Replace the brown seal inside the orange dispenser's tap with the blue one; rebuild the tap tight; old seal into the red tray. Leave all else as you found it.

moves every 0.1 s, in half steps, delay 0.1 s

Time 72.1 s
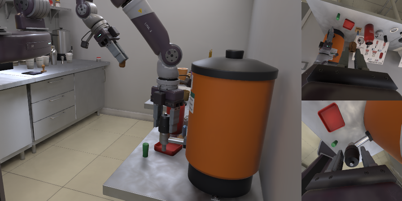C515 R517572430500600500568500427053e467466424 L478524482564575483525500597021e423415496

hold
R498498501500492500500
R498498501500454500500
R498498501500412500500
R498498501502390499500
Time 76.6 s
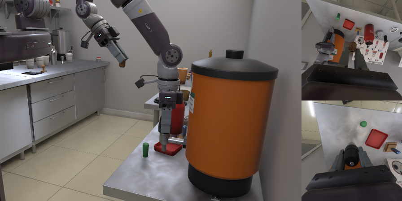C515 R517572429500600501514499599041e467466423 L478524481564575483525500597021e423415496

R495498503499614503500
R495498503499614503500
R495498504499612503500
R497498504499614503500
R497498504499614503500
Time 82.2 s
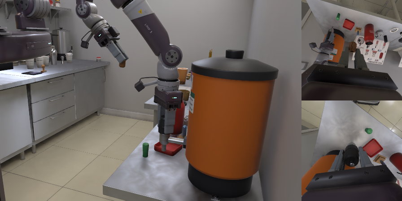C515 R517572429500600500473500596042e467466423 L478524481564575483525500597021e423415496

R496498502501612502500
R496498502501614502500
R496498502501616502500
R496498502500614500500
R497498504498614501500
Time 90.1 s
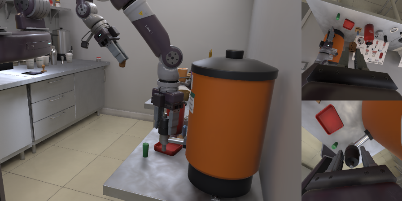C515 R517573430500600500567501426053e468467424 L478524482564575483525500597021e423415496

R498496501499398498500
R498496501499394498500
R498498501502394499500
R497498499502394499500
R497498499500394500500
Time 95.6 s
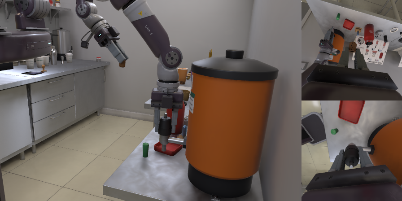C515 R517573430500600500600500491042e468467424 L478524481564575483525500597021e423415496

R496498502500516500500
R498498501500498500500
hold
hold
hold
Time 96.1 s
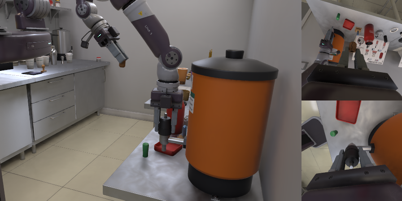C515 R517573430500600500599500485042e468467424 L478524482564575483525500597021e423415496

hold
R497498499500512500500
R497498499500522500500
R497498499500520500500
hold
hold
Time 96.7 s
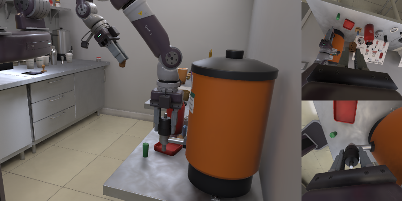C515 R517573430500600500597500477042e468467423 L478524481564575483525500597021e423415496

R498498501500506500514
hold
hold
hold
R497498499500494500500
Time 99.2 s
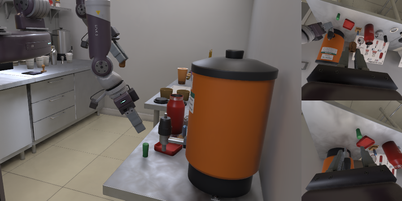C515 R496574436554583512477501597048e455456427 L478524482564575483525500597021e423415496

R473546532508490470500
R486554522505492482500
R497552512
R503540505
R504522503
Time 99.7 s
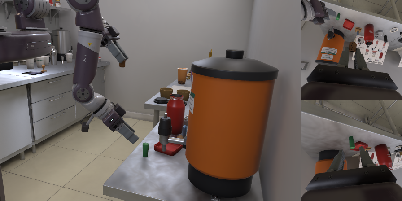C515 R492587443567571520471500596048e453476431 L478524482564575483525500597021e423415496

hold
hold
hold
R513514505
R529530511
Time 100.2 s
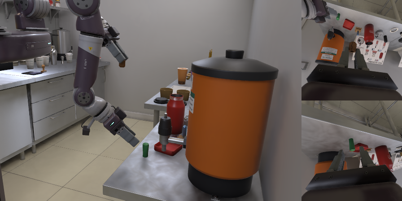C515 R492589443567571520471500596048e453479431 L478524482564575483525500597021e423415496

R540536514
R542532514
R539524513
R532514512
R519506507
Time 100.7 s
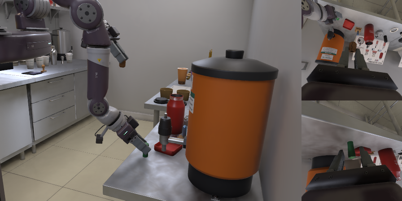C515 R503597446568571520471500596048e455487432 L479524482564575483525500597021e423415496

hold
hold
hold
R498498501500500500460
R498498501500500500460
R498498501500500500466
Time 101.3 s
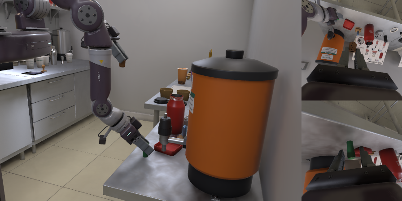C515 R505598447567571520471500596033e456489432 L478524482564575483525500597021e423415496

hold
hold
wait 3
R499478498
R501454497
R501428497
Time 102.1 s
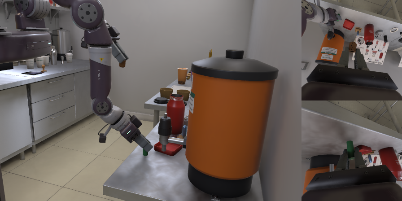C515 R505595447567571520471500596021e456487432 L478524482564575483526500597021e423415496

R503408496500502500500
R505396496
R505392497
R508392494500502500500
R514394487500504500500
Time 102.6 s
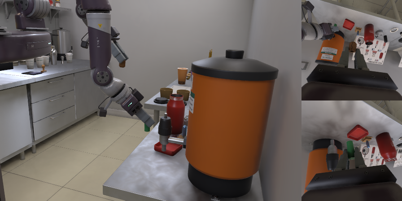C515 R506570446567571520472500596021e454464431 L478524482564575483526500597021e423415496

R526402475500508500500
R536412463500512500500
R544438453500514500500
R547466449499514498500
R543488455499512498500
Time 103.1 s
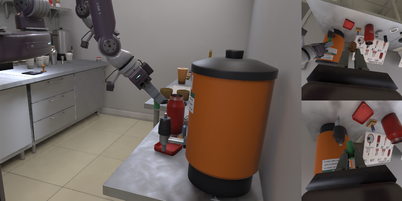C515 R514549437569571514481500598021e450444425 L478524482564575483526500597021e423415496

R532500465500510500500
R515500480
R502498495
hold
hold
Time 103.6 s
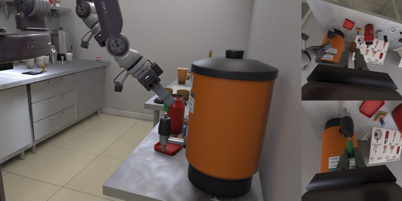C515 R520549430570571510486500599021e452445422 L478524481564575483525500597021e423415496

hold
R497502499503500501500
R496508497504498505500
R497510499504498505500
R498508501
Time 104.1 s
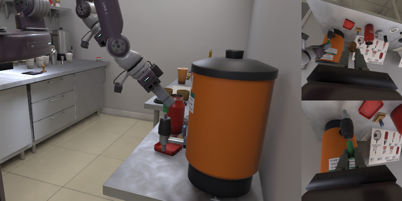C515 R520551430568572512485498599021e453445421 L478524482564575483525500597021e423415496

R498506501
R496508502
R496508502
R497508499
R497508499
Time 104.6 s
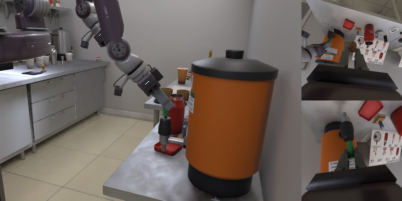C515 R520553430568572512485497599021e454447421 L478524482564575483525500597021e423415496

R498508501
R498508501
R497510499
R496514500
R496518500
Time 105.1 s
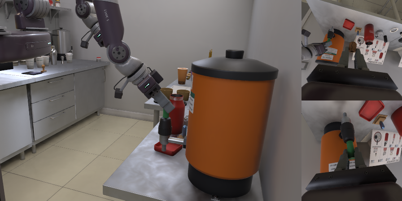C515 R520555430569572512485497599021e455449421 L478524482564575483525500597021e423415496

R496522500
R496524500
R500500500501500502500
R497500499
hold
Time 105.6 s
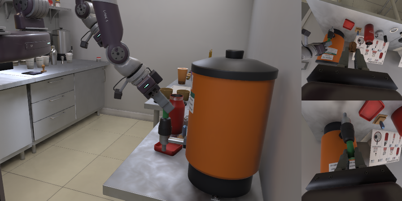C515 R520555430569571512485497599021e455450421 L478525482564575483525500597021e423415496

hold
hold
hold
hold
R494498501500502504500
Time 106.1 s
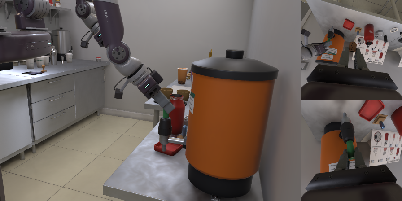C515 R520555430569572513485497599021e455449420 L478524482564575483525500597021e423415496

R491494500
hold
hold
hold
R494498501
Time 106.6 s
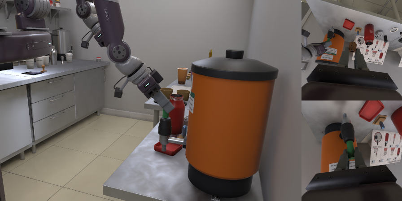C515 R520555430568573512486497599021e454448421 L479524481564575483525500597021e423415496

R495500503501500502529
hold
hold
R494500501
hold
R498498501500500500500
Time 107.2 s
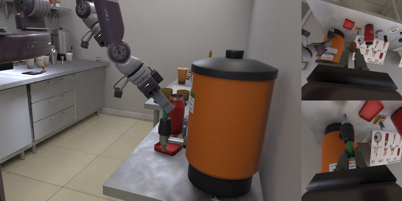C515 R519555430567573512486496599038e454449421 L478524481564575483525500597021e423415496

R496498500
R481494498499500498500
R463488495496502497500
R441482492496502495500
R424476489496502495540
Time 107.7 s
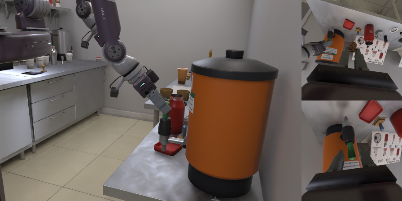C515 R516554430568573511487498599050e453447421 L479525481564575483526500597021e423415496

R414468487496500502540
R413462488498500505530
R418460490499500507500
R425462491499500507500
R444470493499500507500
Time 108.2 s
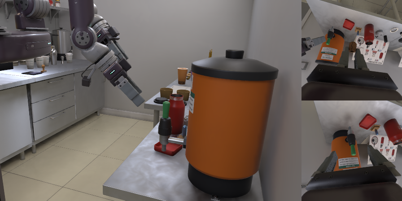C515 R494546427567574509487500599094e442435420 L478524481564575483526500597021e423415496

R463480495
R481490498499500503500
hold
hold
L513512494
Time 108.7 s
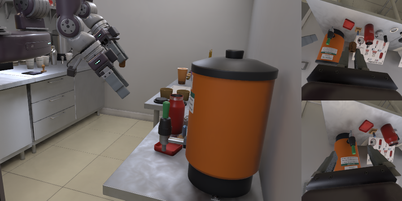C515 R486541426564576508487500599094e437429420 L478524482564575483525500597021e423415496

L526528485499502498500
L544548477499504498500
L561562469499504498500
L571570467499504498500
L571572467498504496500
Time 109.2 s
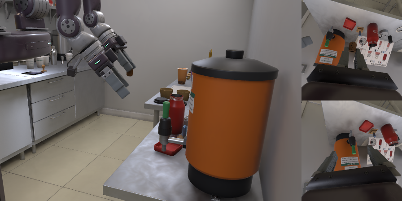C515 R486541426564576508487500599094e437429420 L488534477564574482527500596021e433425493

L570570465
L570570465500502496500
L570572465500502496500
L572572464498504496500
L572572464498504496500
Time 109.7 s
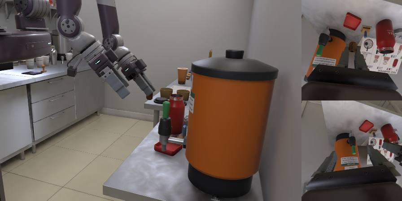C515 R486541426564576508487500599094e437429420 L508553467566573480530500596021e447447486

L569572468
L556576474498502496500
L540578481
L520566491
L503548496
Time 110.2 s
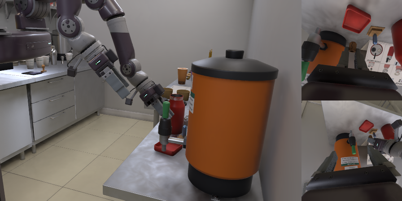C515 R486541426564576508487500599094e437429420 L525574459566572478532500595021e454473483

L496524500
hold
hold
hold
L502516499
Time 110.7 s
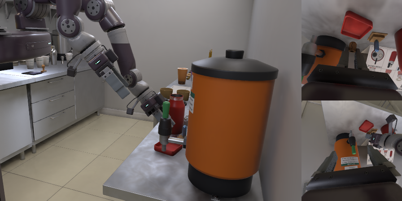C515 R486541426564576508487500599094e437429420 L525581459567571477532500595021e454480483

L504536498
L504548498
L502548499
L500544500
L498536501
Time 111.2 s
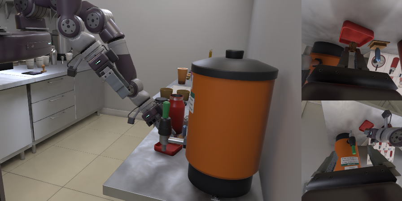C515 R486541426564576508487500599094e437429420 L527591458566571478532500595021e454490483

L496520502
hold
L498498501
hold
hold
L498502501
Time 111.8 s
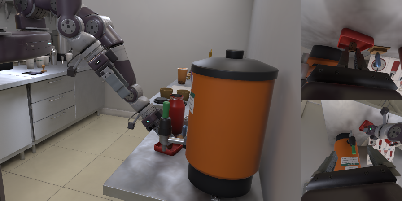C515 R486541426564576508487500599094e437429420 L527595458567571477532500595021e453496484

L498506501
L498508501
L498506501
L496498502
hold
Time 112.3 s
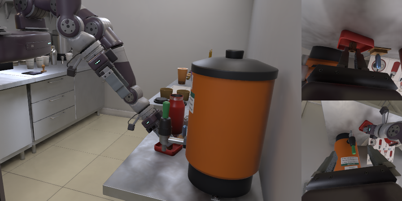C515 R486541426564576508487500599094e437429420 L527596458567571477532500595021e452498484

hold
L500498500
hold
hold
L498498501499500498517
hold
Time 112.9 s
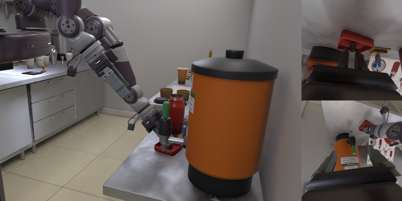C515 R486541426564576508487500599094e437429420 L527596458567571477532500595021e452498484

hold
hold
L498490501
L498470501
L496446502
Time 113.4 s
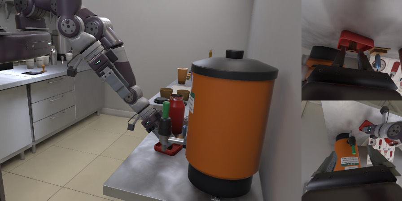C515 R486541426564576508487500599094e437429420 L527596458567571477532500595038e452497484

L492422502
L480406505501500502540
L458406513502500504540
L436414523503500505540
L424424527503500507540
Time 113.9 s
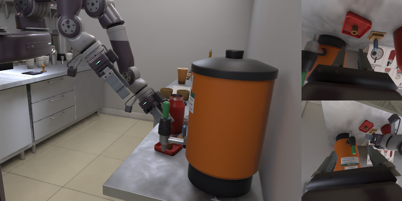C515 R486541426564576508487500599094e437429420 L522576460567571478532500595038e454474483

L421430528503500507540
L421434528502500508540
L428442525501500506540
L447456518503500505515
L466472512
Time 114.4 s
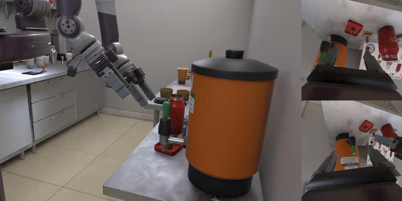C515 R486541426564576508487500599094e437429420 L502558467563575479532500595080e447449486

L483486506
hold
hold
hold
hold
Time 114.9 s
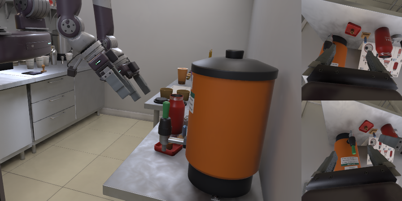C515 R486541426564576508487500599094e437429420 L498555468562576480532500595094e444445486

hold
hold
hold
hold
hold
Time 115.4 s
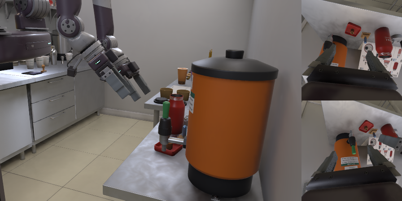C515 R486541426564576508487500599094e437429420 L498555468561576480532500595094e444445486

hold
hold
hold
hold
hold
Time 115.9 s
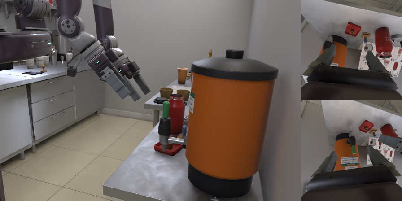C515 R486541426564576508487500599094e437429420 L498555468561576480532500595094e444445486

done
